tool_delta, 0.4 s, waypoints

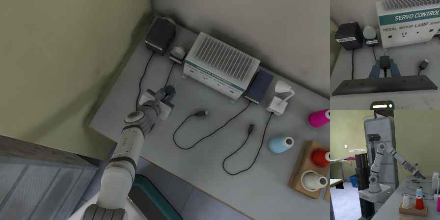R 11 1049 306, 46 60 66, 83 -1 -56, 26. Base. Camera 1120, 0 98 22, 100 0 0

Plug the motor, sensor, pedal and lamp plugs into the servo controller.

R533586538507502494474 B500500500
